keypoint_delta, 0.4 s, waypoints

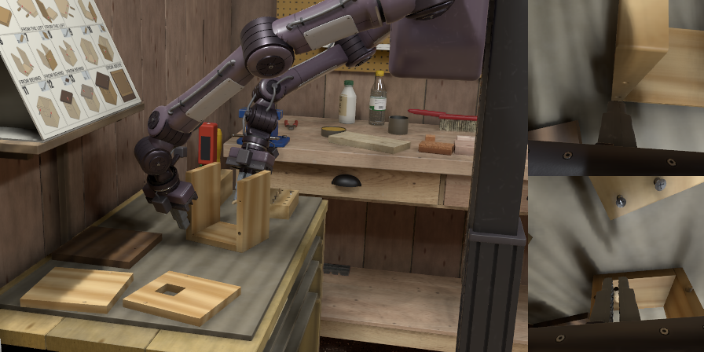R -45 515 1714, -23 89 -40, 86 0 -51, 6. L -173 535 1566, 26 86 44, 86 0 -51, 0. Base. Camera 595, 1 26 97, 100 -2 0

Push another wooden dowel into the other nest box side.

R499503498505500497495500503 L500500500 B500500500
